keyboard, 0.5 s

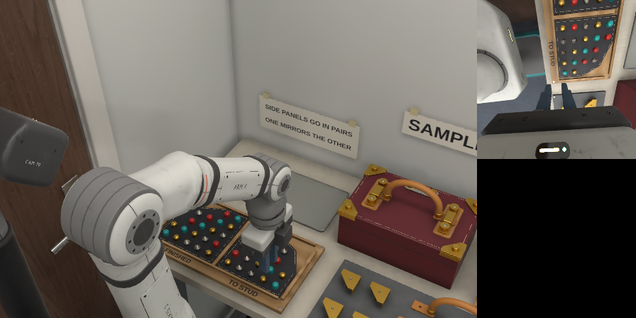R 14 920 760, 0 100 1, 54 -1 84, 20. Camera 1849, -3 65 76, 100 5 0

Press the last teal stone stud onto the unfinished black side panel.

> a2 r3 s2
